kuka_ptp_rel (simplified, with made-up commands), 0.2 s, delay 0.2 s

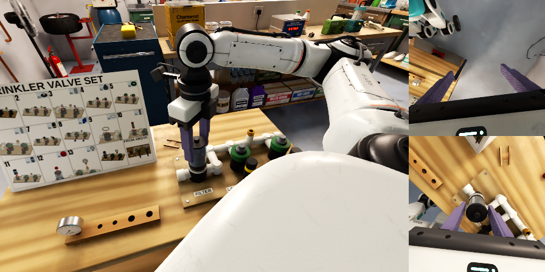R joints 92 74 -81 124 96 -98 -137, 361 -316 133, 1 0 -100, 14 -99 0, 60. L joints 2 123 19 95 126 -105 15, 345 440 339, 0 0 -100, 0 100 0, 128. Torso joints 373. Base. Head -50 42. Camera 124 -64 489, 48 -57 -67, -77 -64 0

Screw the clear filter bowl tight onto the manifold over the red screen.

R: PTP_REL {A1 -0.07, A2 -0.02, A3 0.07, A4 0.03, A5 -0.01, A6 -0.02, A7 2.02}
R: GRIP(39.2)
